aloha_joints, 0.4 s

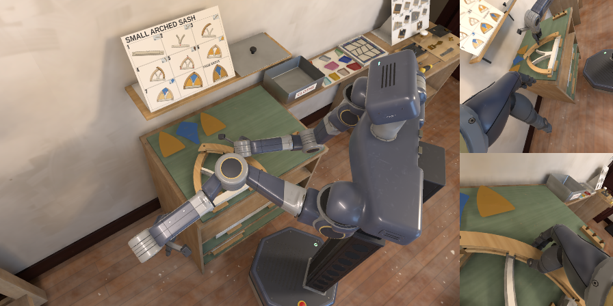R joints 16 23 -51 75 -20 -102 127, 488 -206 81, 24 -2 -97, -7 -100 0, 26, tips 16 26 126, 22 67 128, 4 66 129, -10 40 66, -22 39 60. L joints 1 92 106 57 -78 -107 -141, 521 341 279, -1 0 -100, -9 100 0, 96, tips 15 12 123, 21 -106 124, 4 -106 125, -13 -107 122, -28 -104 102. Torso joints 738. Base. Camera 249 655 1314, 17 -55 -81, -93 -35 4
[0.026, 1.610, 1.851, 0.994, -1.365, -1.867, -2.458, 1.00, 0.015, 0.012, 0.123, 0.021, -0.106, 0.124, 0.004, -0.106, 0.125, -0.013, -0.107, 0.122, -0.028, -0.104, 0.102, 0.281, 0.404, -0.881, 1.317, -0.352, -1.778, 2.208, 0.27, 0.016, 0.026, 0.126, 0.022, 0.067, 0.128, 0.004, 0.066, 0.129, -0.010, 0.040, 0.066, -0.022, 0.039, 0.060, 0.738, 0.000, 0.000, 0.000]

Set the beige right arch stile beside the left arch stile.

[0.026, 1.609, 1.851, 0.993, -1.365, -1.867, -2.457, 1.00, 0.015, 0.012, 0.123, 0.021, -0.106, 0.124, 0.004, -0.106, 0.125, -0.013, -0.107, 0.122, -0.028, -0.104, 0.102, 0.261, 0.442, -0.859, 1.279, -0.301, -1.812, 2.166, 0.12, 0.016, 0.043, 0.121, 0.021, 0.059, 0.126, 0.004, 0.056, 0.125, -0.010, 0.040, 0.067, -0.021, 0.039, 0.060, 0.738, 0.000, 0.000, 0.000]
